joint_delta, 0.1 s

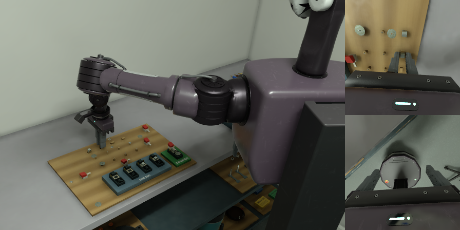R joints -4 2 -29 115 -1 -110 30, 369 -58 41, 0 0 -100, 0 -100 0, 110. L joints 93 67 -120 76 -63 7 41, 464 496 32, 0 0 -100, 86 51 0, 15. Torso joints 746. Base. Camera -682 472 888, 83 -17 -53, -15 -99 8

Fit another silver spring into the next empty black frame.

L500500500500500500500493 B500500500
